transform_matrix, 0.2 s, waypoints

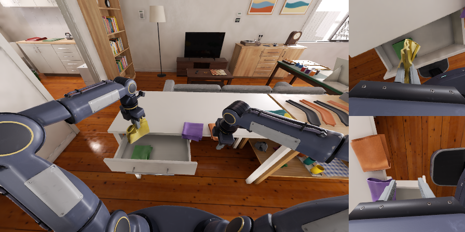R 414 -190 954, 20 0 -98, -98 0 -20, 56. L 465 223 988, 0 1 -100, -46 -89 0, 10. Base. Camera 56 4 1427, 75 4 -66, 5 -100 0
right matrix: 0.000 -0.980 0.200 0.414 -1.000 -0.001 -0.004 -0.190 0.004 -0.200 -0.980 0.954; gripper: 0.056
left matrix: 0.890 -0.455 -0.003 0.465 -0.455 -0.890 0.005 0.223 -0.005 -0.003 -1.000 0.988; gripper: 0.010
base: 0.000 0.000 0.000

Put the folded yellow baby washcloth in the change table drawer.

right matrix: 0.000 -0.980 0.199 0.414 -1.000 -0.001 -0.004 -0.190 0.004 -0.199 -0.980 0.954
left matrix: 0.940 -0.342 -0.008 0.461 -0.342 -0.940 -0.004 0.239 -0.006 0.007 -1.000 0.985; gripper: 0.005
